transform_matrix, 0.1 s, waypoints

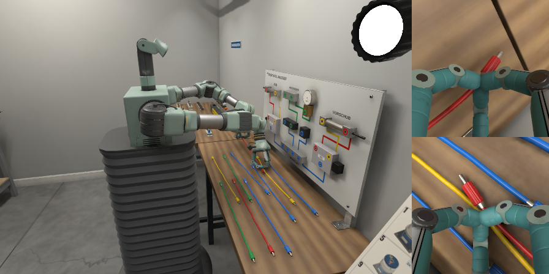R 562 -37 11, -1 -47 -88, 1 88 -47, 0, tips 0 -5 134, 8 2 131, -5 3 136. L 555 331 52, 1 47 -88, 3 88 47, 1, tips 0 7 133, 8 -3 133, -8 -4 133. Base. Camera 87 -1056 610, 16 92 -35, 98 -18 -4
right matrix: -1.000 0.007 -0.006 0.562 0.009 0.882 -0.471 -0.037 0.002 -0.471 -0.882 0.011; gripper: 0.000; thumb: 0.000 -0.005 0.134; index: 0.008 0.002 0.131; middle: -0.005 0.003 0.136
left matrix: -1.000 0.029 0.012 0.555 0.031 0.881 0.473 0.331 0.003 0.473 -0.881 0.052; gripper: 0.001; thumb: 0.000 0.007 0.133; index: 0.008 -0.003 0.133; middle: -0.008 -0.004 0.133
base: 0.000 0.000 0.000

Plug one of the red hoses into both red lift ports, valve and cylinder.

right matrix: -1.000 0.008 -0.004 0.562 0.009 0.882 -0.471 -0.032 0.000 -0.471 -0.882 0.041; gripper: 0.027; thumb: 0.000 0.016 0.113; index: -0.017 -0.010 0.106; middle: 0.025 -0.014 0.098
left matrix: -0.999 0.029 0.013 0.553 0.032 0.881 0.472 0.330 0.002 0.472 -0.881 0.053; gripper: 0.020; thumb: 0.000 -0.013 0.114; index: -0.019 0.011 0.103; middle: 0.018 0.011 0.103
base: 0.000 -0.001 0.000
